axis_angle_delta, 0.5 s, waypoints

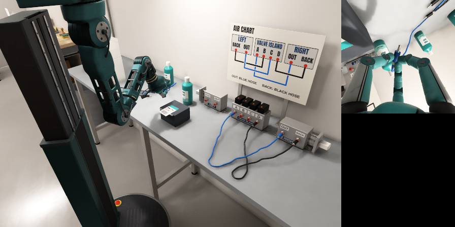R 310 326 1005, 37 69 -62, -10 69 71, 6, tips 0 -19 153, 6 4 148, -7 4 148. Base. Camera 288 -788 1575, 3 83 -55, 99 -8 -7

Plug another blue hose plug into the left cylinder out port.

position: 2.4 -4.7 0.0; rotation: 0.51 0.47 -0.73 33.1; gripper: 0.8; thumb: 0.0 2.6 -1.5; index: -1.8 -1.1 -1.5; middle: 2.0 -1.2 -1.6
base: 0.0 0.0 0.0
